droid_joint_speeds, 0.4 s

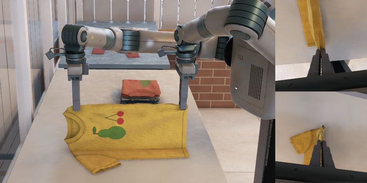R joints 95 17 -76 57 -95 105 -120, 764 -155 174, 0 0 -100, -36 -93 0, 4. L joints 126 12 -106 121 118 -67 77, 409 -18 173, 0 0 -100, -36 -93 0, 4. Torso joints 591. Base. Camera 1246 1284 792, -42 -84 -35, -90 44 2

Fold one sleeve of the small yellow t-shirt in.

[0.00, -0.01, 0.00, 0.00, 0.00, 0.00, 0.00, 0.98, 0.00, 0.01, 0.00, 0.00, 0.00, 0.00, 0.00, 0.97, 0.000, 0.000, 0.000, 0.000]
